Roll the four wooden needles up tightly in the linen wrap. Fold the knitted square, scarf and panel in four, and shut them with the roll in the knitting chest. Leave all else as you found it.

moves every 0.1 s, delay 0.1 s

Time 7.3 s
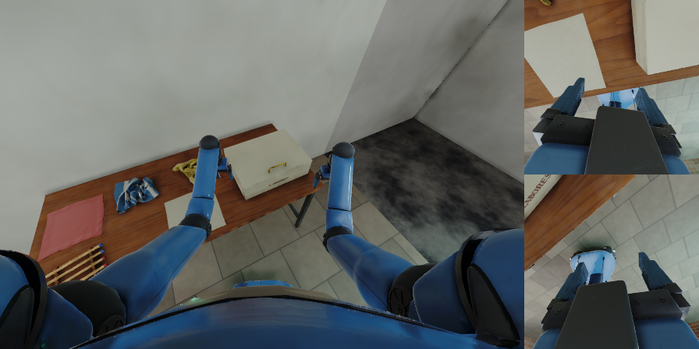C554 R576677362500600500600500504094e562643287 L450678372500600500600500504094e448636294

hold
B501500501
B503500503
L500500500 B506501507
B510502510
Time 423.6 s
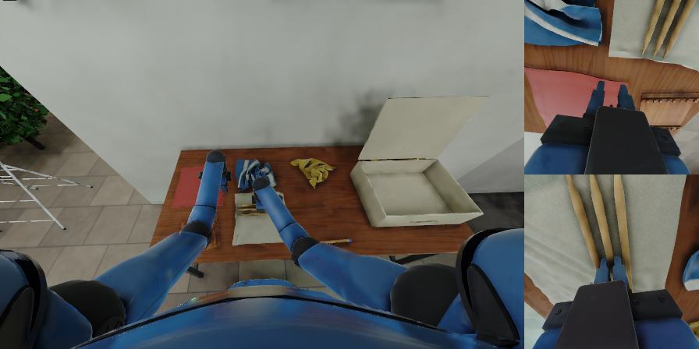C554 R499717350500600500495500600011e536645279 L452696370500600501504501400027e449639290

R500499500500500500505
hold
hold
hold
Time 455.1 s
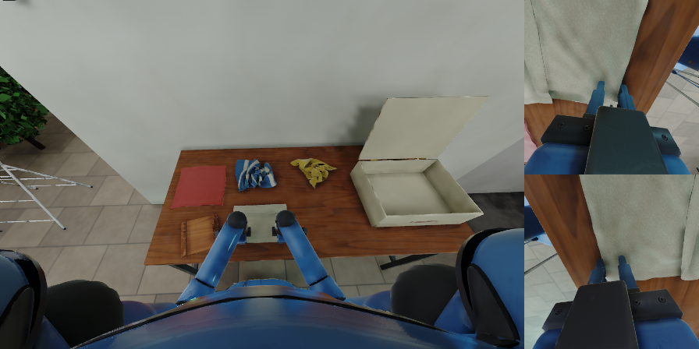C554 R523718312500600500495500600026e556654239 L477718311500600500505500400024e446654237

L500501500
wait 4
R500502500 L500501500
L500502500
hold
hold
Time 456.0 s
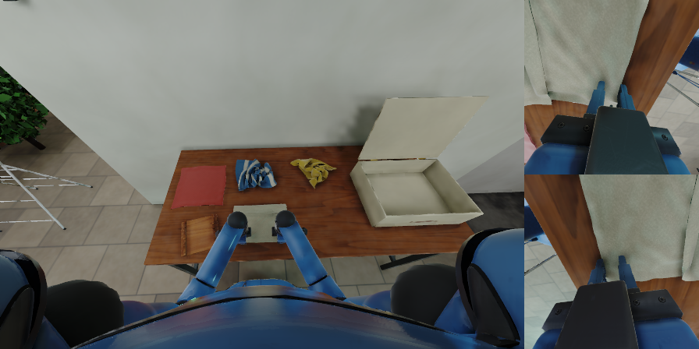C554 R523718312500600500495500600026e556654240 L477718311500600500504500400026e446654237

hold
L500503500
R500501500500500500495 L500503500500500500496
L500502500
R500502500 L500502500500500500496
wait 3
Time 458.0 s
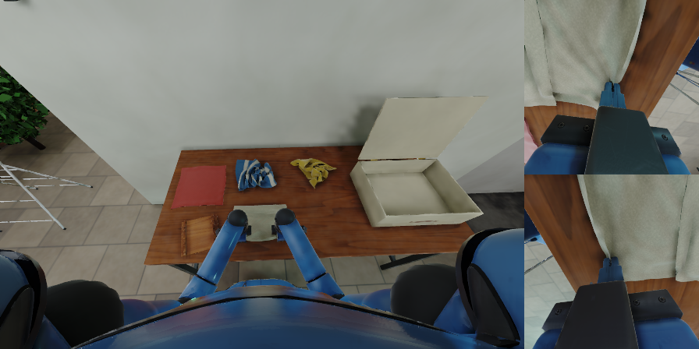C554 R522718314500600500495500600002e555654242 L477718313500600500504500400003e447654240

R500502503 L500502503
L500503502
R501503502 L500502502
hold
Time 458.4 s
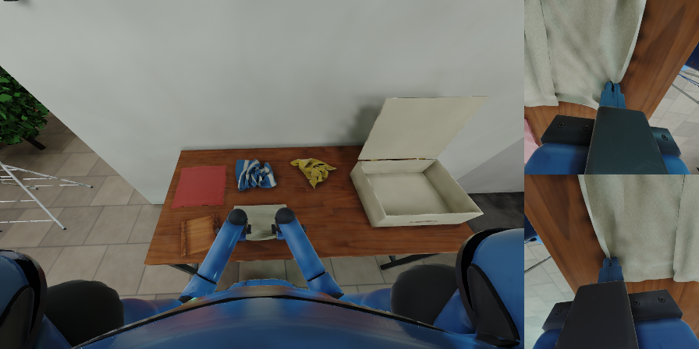C554 R522718315500600500495500600002e555654242 L477718314500600500504500400003e447654240

R500502501
hold
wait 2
R500498501501500500500 L500498501501500500500
R500493503502500500500 L500493503502500500500
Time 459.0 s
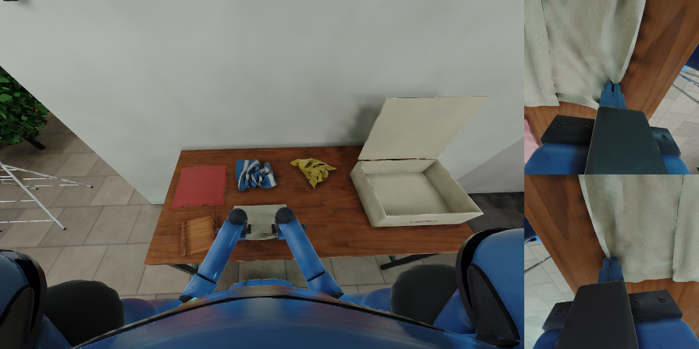C554 R522718315500600500495500600002e555654242 L477718314500600500504500400003e447654240

R500486505504500500500 L501486505504500500500
R500480507505500500500 L501480506505500500500
R499477510506500500500 L500477508506500501500
R499476513506500500500 L499476512507500501500
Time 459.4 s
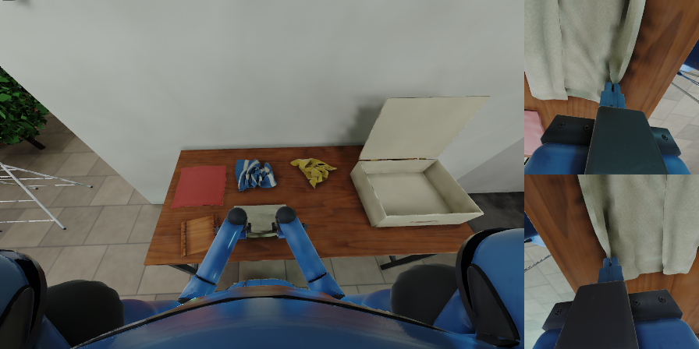C554 R522711318500600507496493600002e556654241 L477711316500600506504506400003e446654238

R499476514506500500500 L499476515507500500500
R500477516507500500500 L499477516506500500500
R500480518506500500500 L500480518505500500500
R499482520504500500500 L500482520504500500500
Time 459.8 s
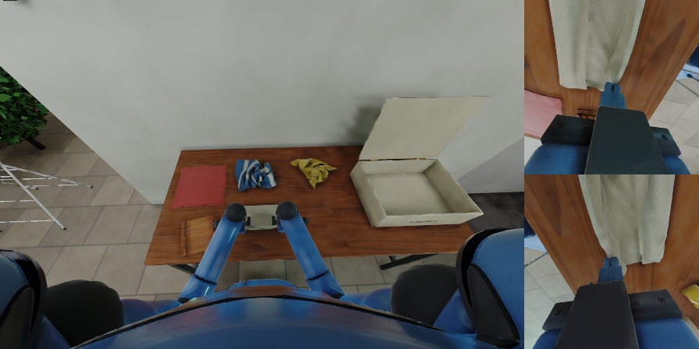C554 R522702323499599515495485599002e555654242 L477702321500599515504515401003e447654239

R499484522 L499484522
R499486523502500500500 L499486524502500501500
R499487525 L499488524
R499489525 L499489524
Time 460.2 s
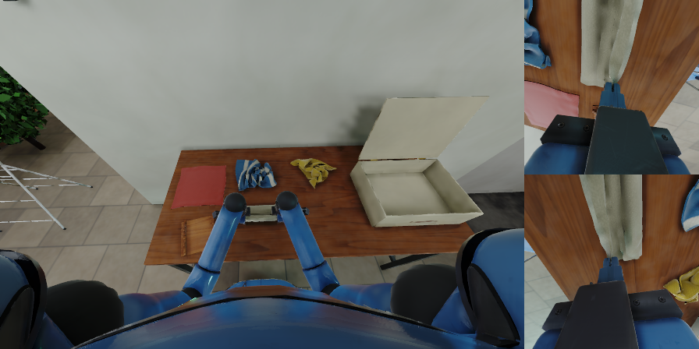C554 R522695333499598519495481598002e552654249 L477695331499598520504520402003e449654247

R499494525499500500500 L499494525499500500500
R499498525498500500500 L499498525498500500500
R499500526497500500500 L499500525497500500500
R499502526497500500500 L499502525496500499500
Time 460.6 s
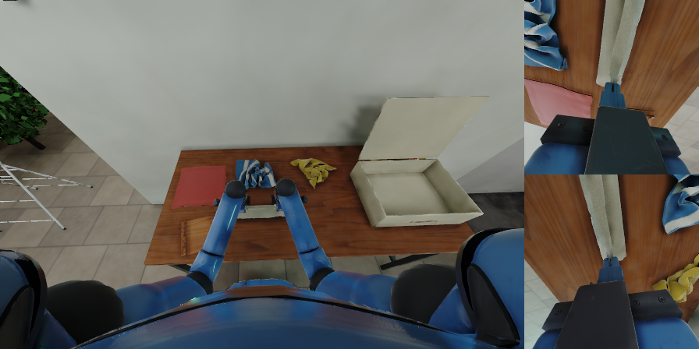C554 R521692345499598517495483598002e547652263 L476692343499598518504518402003e453652260

R499507524496500500500 L499507524496500499500
R499511522496500500500 L499511523496500500500
R499514520496500500500 L499514521496500500500
R499516519496500500500 L499516520496500500500
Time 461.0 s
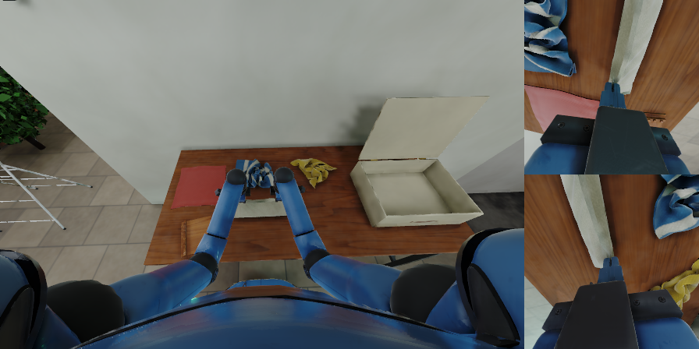C554 R521695354499599512495488599002e545649272 L476695352500599512504512401003e455649269

R499517518496500500500 L499517518496500500500
R500518517496500500500 L500518517496500500500
R500521515496500500500 L500521514496500500500
R499522512497500500500 L499522512497500500500
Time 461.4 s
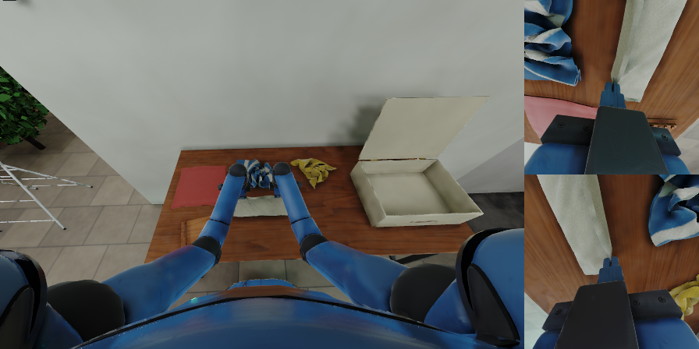C554 R520704363500600504495496600002e542643285 L475704362500600504504504400003e457642283

R499521509498500499500 L499521509498500500500
R500519506498500500500 L500519506499500500500
R500515503499500500500 L500515503
R500511501 L500511501500500499500
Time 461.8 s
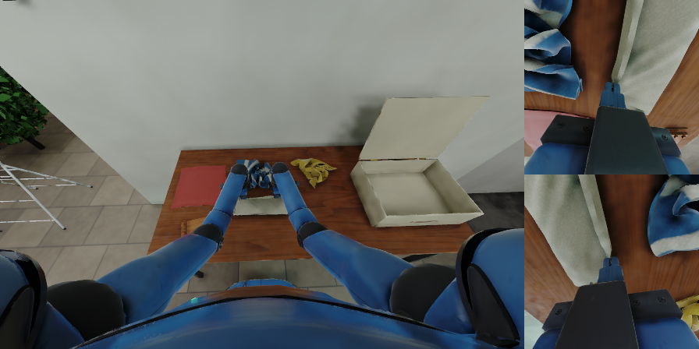C554 R520713367500600500495500600002e541640292 L475713365500600500504500400003e458639289

R500506500 L500505501
L500501500500500500500
hold
hold
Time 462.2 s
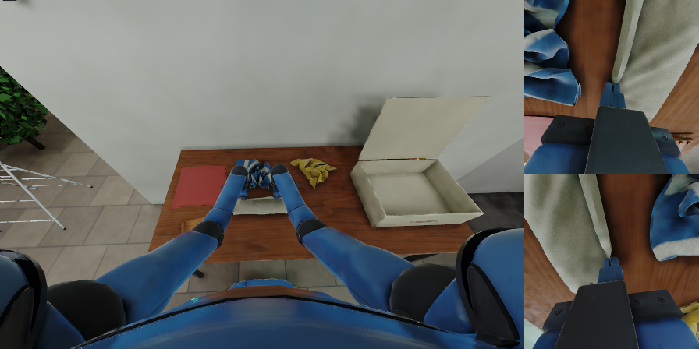C554 R520716368500600500495500600002e541639292 L475716366500600500504500400003e458638290

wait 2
R500500501 L500500501
R500500502 L500500502
R500501504 L500501504
R499501505 L500501505
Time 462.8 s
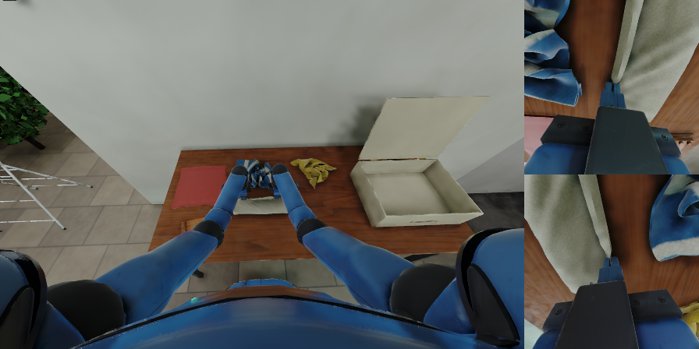C554 R520716368500600500495500600002e541639293 L475716366500600500504500400003e458637291

R499501505 L500501505
R500501505 L499501505
R500501504 L499501504
R500500503 L500500503
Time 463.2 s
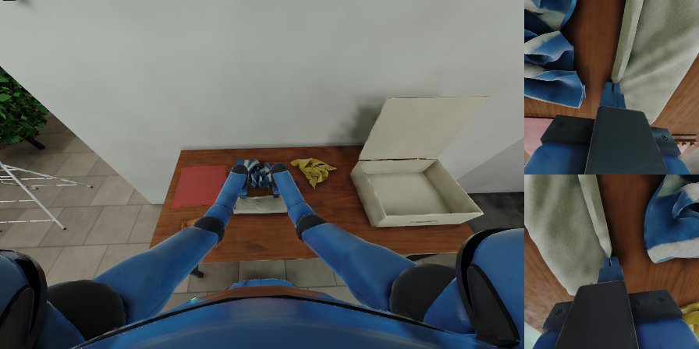C554 R520716370500600500495500600002e540637296 L475716368500600500504500400003e458635293

hold
hold
hold
hold
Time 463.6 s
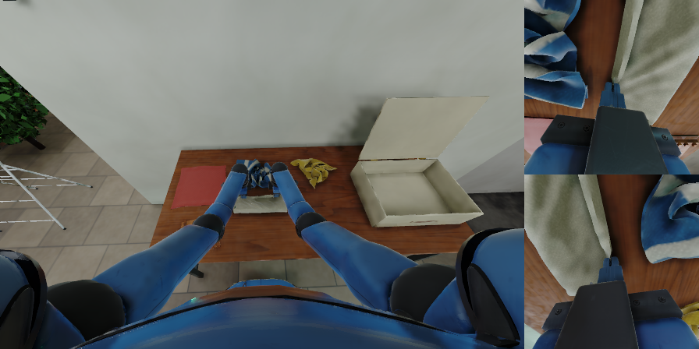C554 R520716371500600500495500600002e540636296 L475716369500600500504500400003e459635294

hold
hold
hold
hold
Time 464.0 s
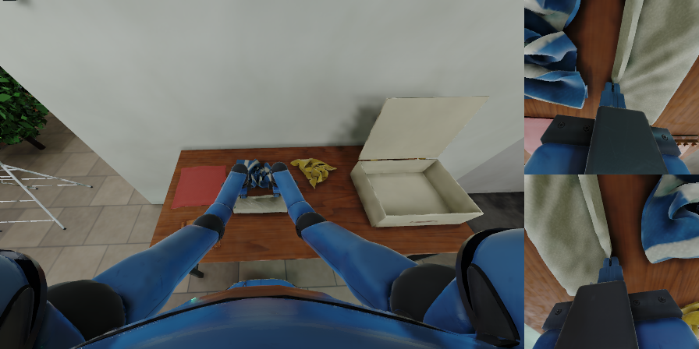C554 R520716371500600500495500600002e540636296 L475716369500600500504500400003e459635294

hold
hold
hold
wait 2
R500501501 L500501500
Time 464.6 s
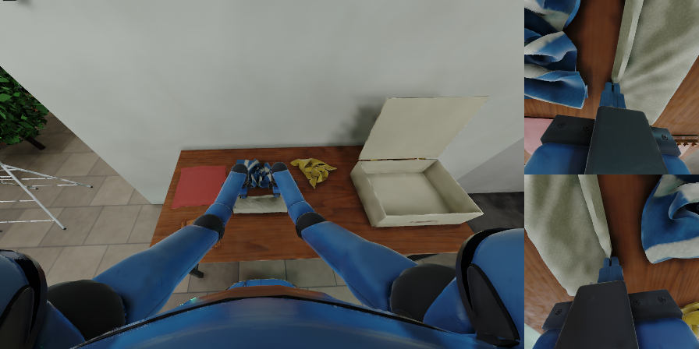C554 R520716371500600500495500600002e540636296 L475716369500600500504500400003e459635294

R500502502500500500510 L500502501500500500509
L500502502
R500500501
hold
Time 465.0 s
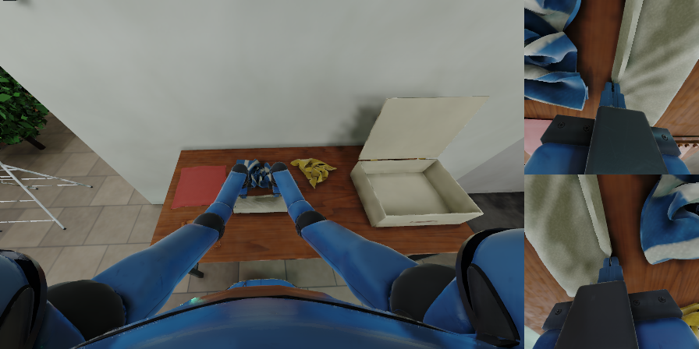C554 R520717372500600500495500600004e540636297 L475717369500600500504500400010e459634295

hold
R500500500
hold
R500500501 L500499502
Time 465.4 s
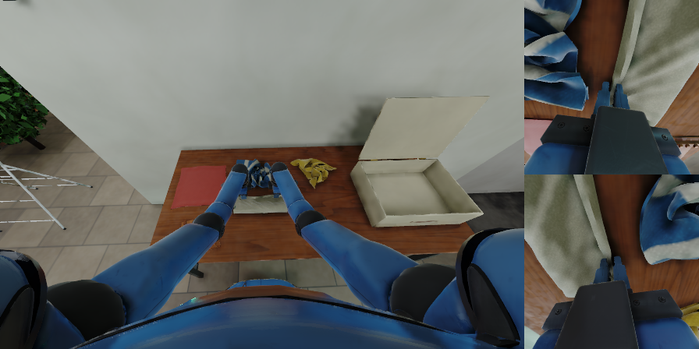C554 R520717372500600500495500600012e540635298 L475717370500600500504500400012e459634295

R500500503 L500500504
R500499505 L500500505
R499499507 L500500506
R499500507 L500499507
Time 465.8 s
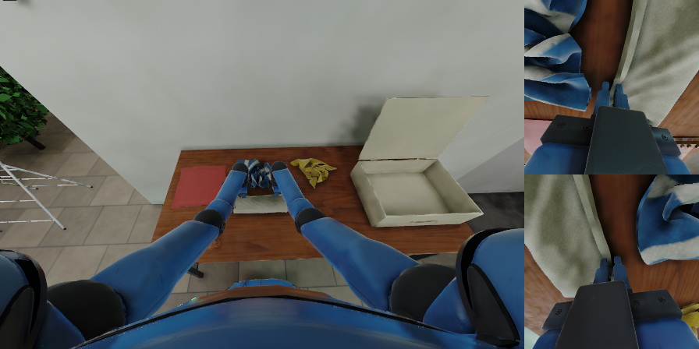C554 R520717374500600500495500600012e539633300 L475717372500600500504500400012e459632298

R500500506 L500499507
R500499505 L499500505
R500498504 L500498504
R500495502 L500494502
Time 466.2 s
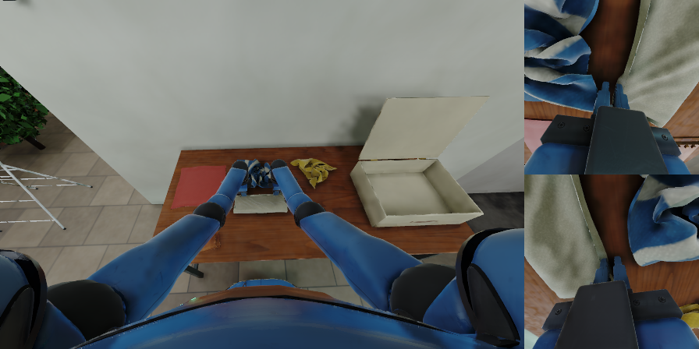C554 R520717376500600500495500600012e539630304 L475717374500600500504500400012e460628301

R500489501 L500489501
R500482499 L500482500
R498478498500500500509 L498477498
R493479492 L492476496501500500500
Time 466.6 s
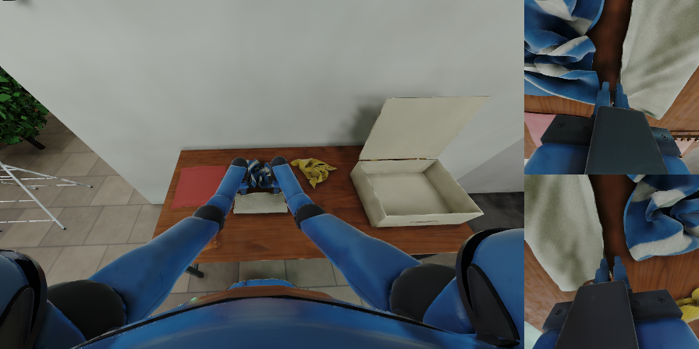C554 R519710376500600500495500600012e539633301 L475710374500600500504500400012e459631298

R487483485500500500520 L485478493502500500503
R483490479 L480481490503500500500
R481495477500500500527 L476484488503500500505
R480497476 L474486488503500500500
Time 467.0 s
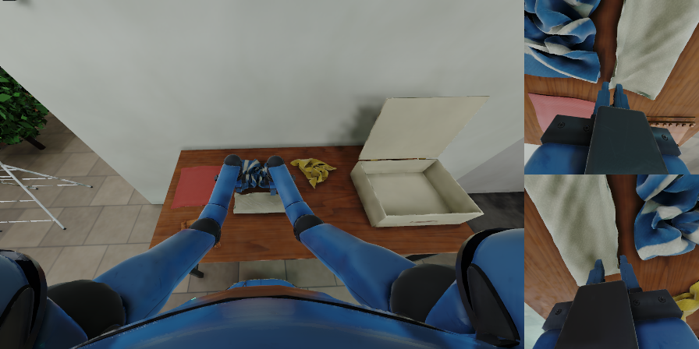C554 R513705368500600501495499600043e538639292 L467701371500600505504505400012e454639289

R480498476499500500511 L474487489503500501506
R481498477 L475487488503500501500
R481498477500500500509 L476487489504500500500
R482498479 L477488490504500500500
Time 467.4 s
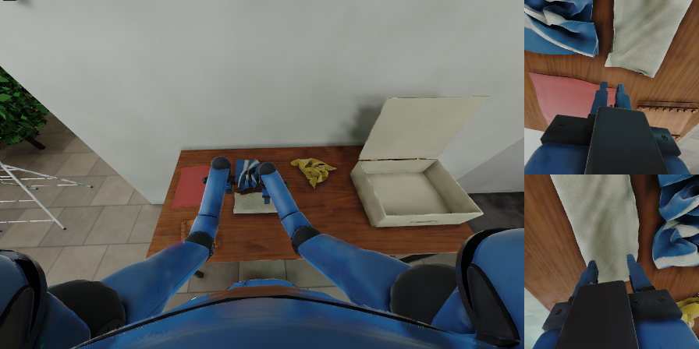C554 R504704358500600501496499600063e536643284 L455695366500599511504511401018e450644280

R484497481500500500505 L479489490
R488498485 L484491492502500501500
R491499490 L490494495502500501503
R496500495 L495498497
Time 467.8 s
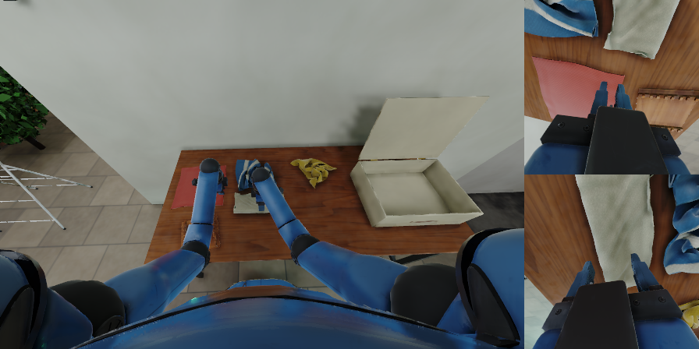C554 R499703351500600501496499600068e536645280 L448691362499599514504514401018e447647275

hold
hold
R500499500 L500499501
hold
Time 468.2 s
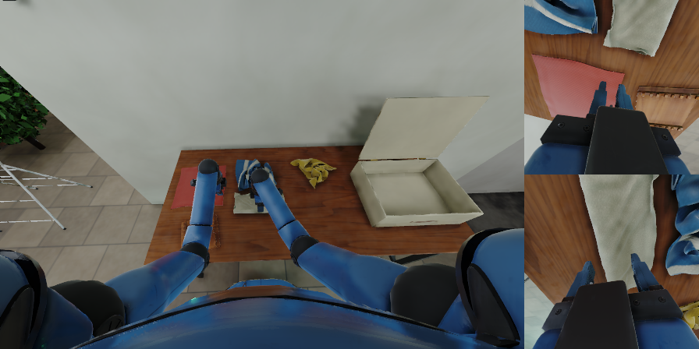C554 R498703351500600501496499600068e535645280 L448691362499599514504514401021e447647275

hold
L500500499
hold
hold
hold
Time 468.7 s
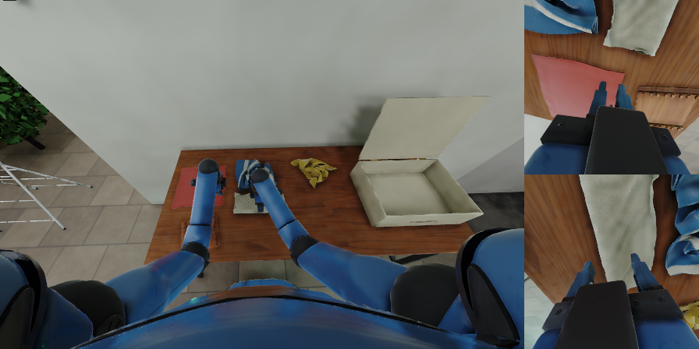C554 R498703351500600501496499600068e535645280 L448691362499599514504514401021e447647275

R501511499
R503522499
R504527499
R503525499
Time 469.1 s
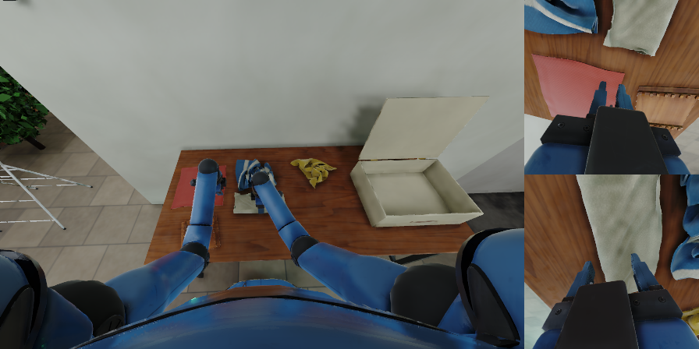C554 R499711351500600500495500600068e536645280 L448691362499599514504514401021e447647275

R502518499
R501510500
R500506500
R500504500
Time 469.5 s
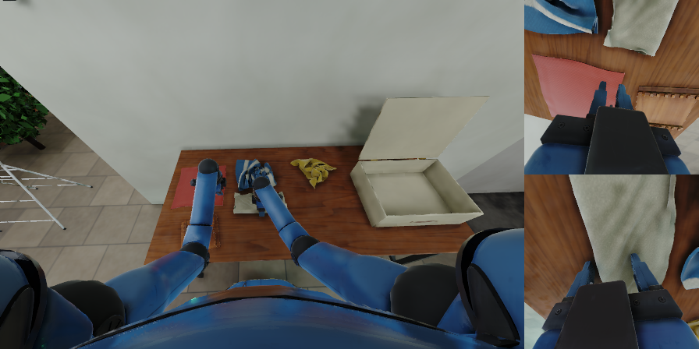C554 R500716351500600500495500600068e536645280 L448691362499599514504514401021e447647275

R500502500
R500501500
hold
R500500500500500500494
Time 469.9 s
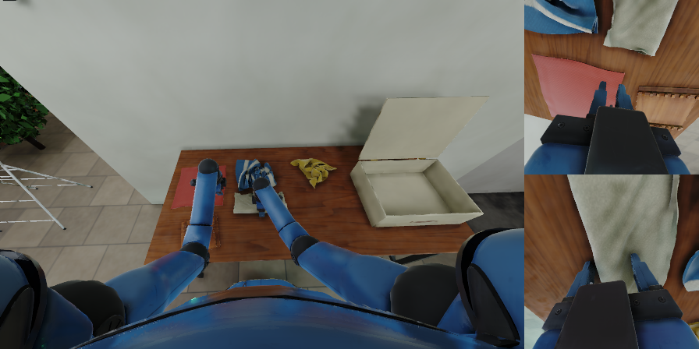C554 R500718351500600501495499600068e536645280 L448691362499599514504514401021e447647275

hold
hold
hold
hold
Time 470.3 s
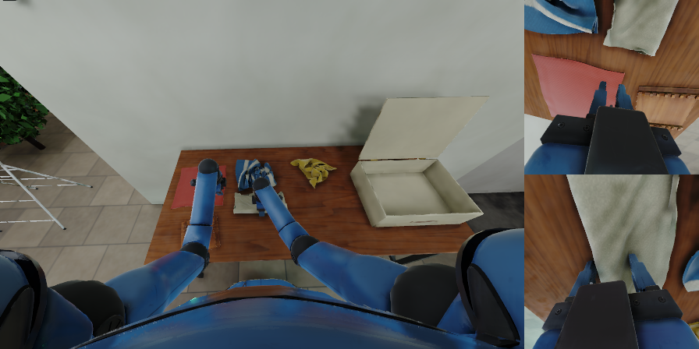C554 R500718351500600501495499600062e536645280 L448691362499599514504514401021e447647275

hold
R500500499500500500494
hold
hold
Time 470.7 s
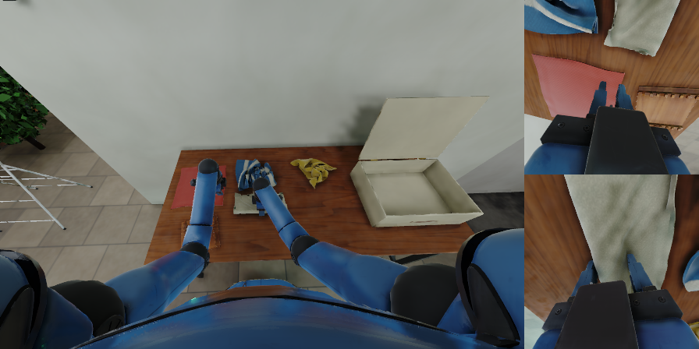C554 R500718350500600501495499600056e536645280 L448691362499599514504514401021e447647275

hold
hold
hold
hold
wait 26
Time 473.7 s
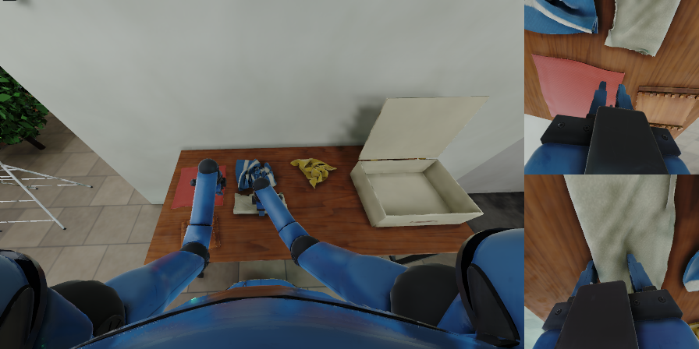C554 R500718350500600501495499600056e536645280 L448691362499599514504514401021e447647275

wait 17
R500499500500500500494
hold
hold
R500500500
hold
hold
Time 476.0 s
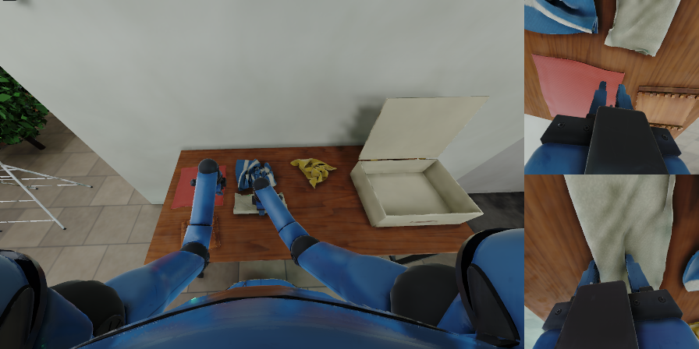C554 R500718350500600501495500600050e536645280 L448691362499599514504514401021e447647275

R500500500500500500496
hold
hold
hold
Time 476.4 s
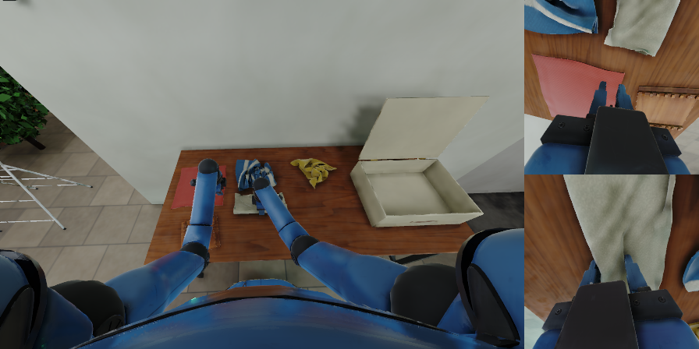C554 R500718351500600500495500600046e535645280 L448691362499599514504514401021e447647275

R500499500500500500496
hold
R500500500500500500496
hold
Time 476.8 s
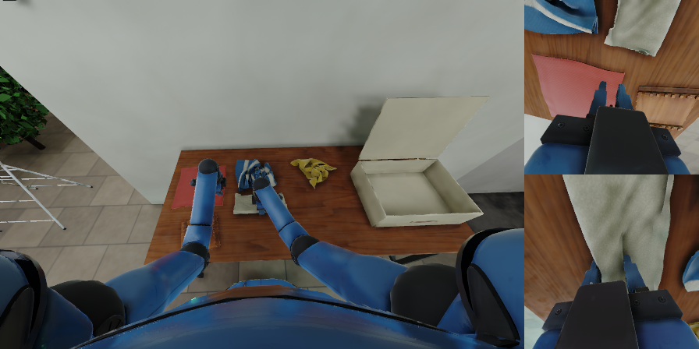C554 R500717351500600500495500600041e535645280 L448691362499599514504514401021e447647275

R500500499500500500493
hold
hold
R500501500500500500497
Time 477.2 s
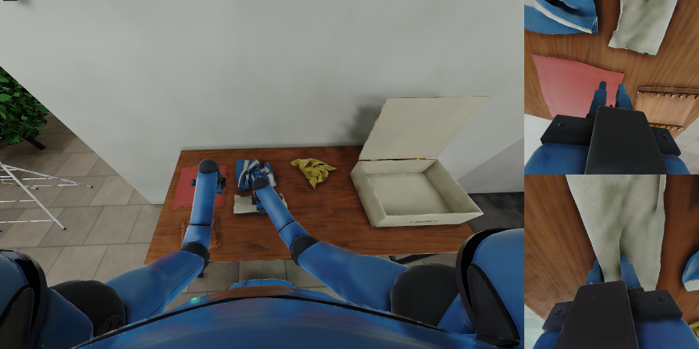C554 R500717351500600500495500600034e535645280 L448691362499599514504514401021e447647275

hold
R500500500
hold
R500500500500500500496
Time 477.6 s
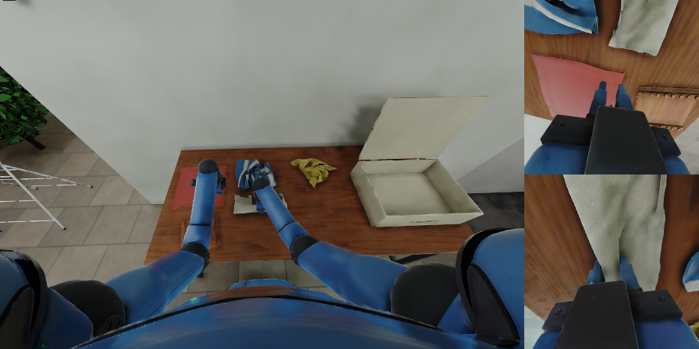C554 R500718351500600500495500600031e535645280 L448691362499599514504514401021e447647275

hold
hold
hold
R500500500500500500493
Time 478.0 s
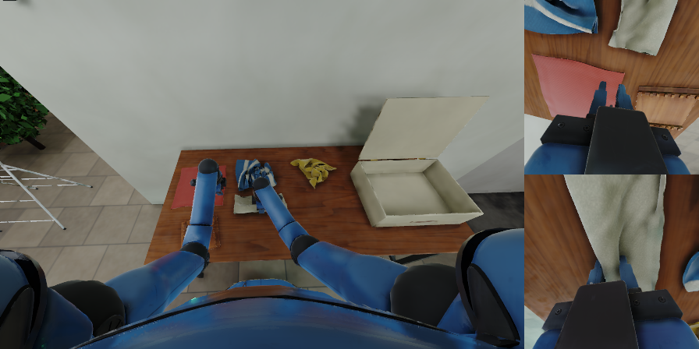C554 R499718351500600500495500600029e535645280 L448691362499599514504514401021e447647275

hold
hold
hold
R501501499500500500493
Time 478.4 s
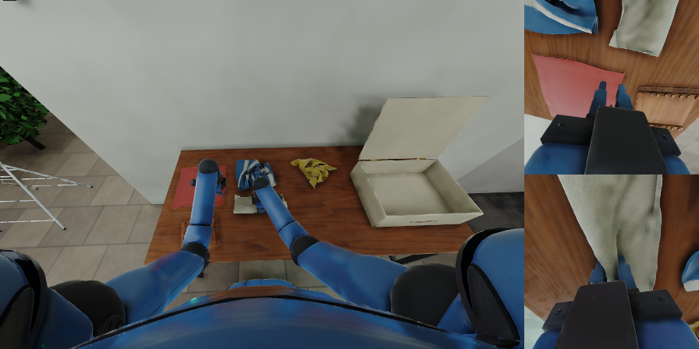C554 R499717351500600501495499600024e535645281 L448691362499599514504514401021e447647275

hold
hold
R500501500499500500490
hold
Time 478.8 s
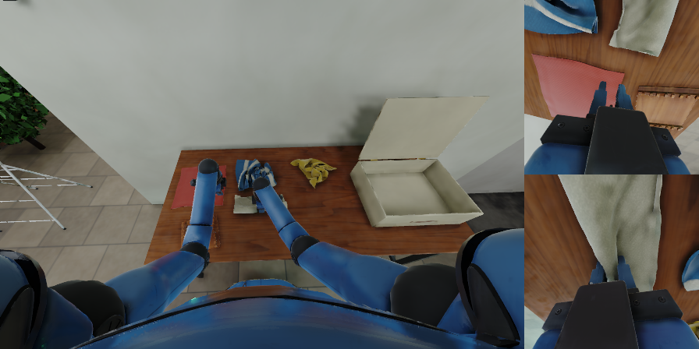C554 R499717351500600500495500600022e535644281 L448691362499599514504514401021e447647275

hold
R501503499500500500490
R501503498500500500490
hold
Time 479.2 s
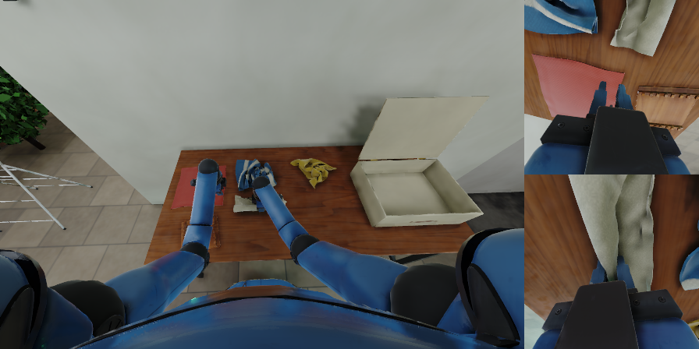C554 R499716351500600501495499600020e535644281 L448691362499599514504514401021e447647275

R501505497499500500490
R501506498499500500490
R501507498499500500490
hold
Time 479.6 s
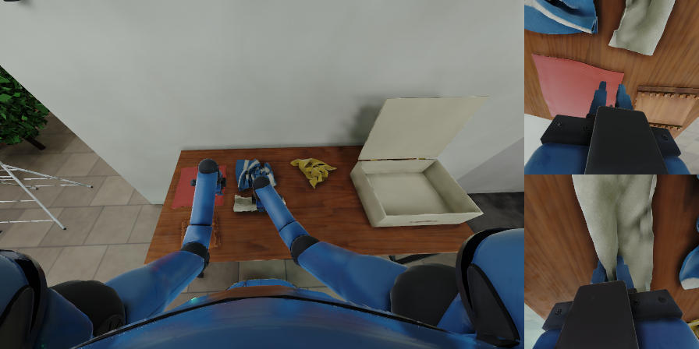C554 R499716352499600501495499600020e536645281 L448691362499599514504514401021e447647276

hold
hold
hold
L500500501
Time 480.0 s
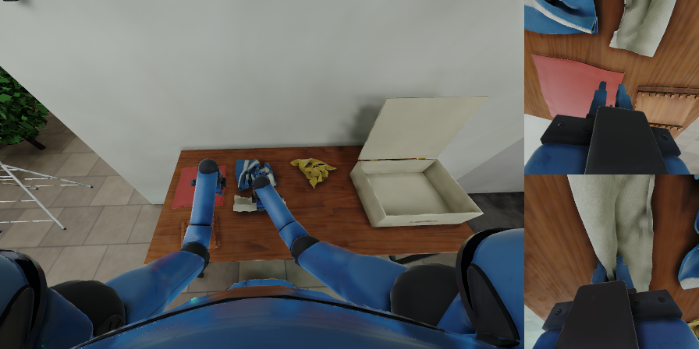C554 R499716352499600502496498600019e536645281 L448691362499599514504514401021e447647275

hold
hold
hold
hold
